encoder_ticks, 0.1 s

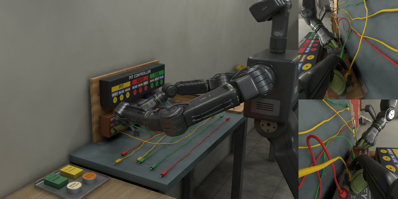R joints 62 12 -71 64 60 -33 -57, 652 50 62, 70 1 -71, -1 100 1, 2, tips 21 34 107, 18 58 107, 6 45 63, -10 43 56, -22 42 51. L joints 59 44 -66 68 107 -37 -107, 654 232 61, 71 -2 -70, 2 100 0, 3, tips 20 -34 107, 19 -58 106, 7 -45 63, -10 -43 56, -22 -42 51. Torso joints 468. Base. Camera -275 1438 653, 50 -82 -28, -85 -52 0
2758,2181,1236,2778,2728,1671,1397,2,21,34,107,18,58,107,6,45,63,-10,43,56,-22,42,51,2719,2544,1300,2824,3267,1626,826,3,20,-34,107,19,-58,106,7,-45,63,-10,-43,56,-22,-42,51,468,0,0,2048

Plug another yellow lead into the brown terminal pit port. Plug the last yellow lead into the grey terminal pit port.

2762,2176,1237,2759,2741,1675,1381,0,21,58,91,24,37,92,6,45,62,-11,43,56,-22,42,51,2722,2535,1304,2805,3271,1623,815,0,21,-58,91,23,-36,92,7,-45,63,-10,-44,56,-21,-42,51,468,0,0,2048
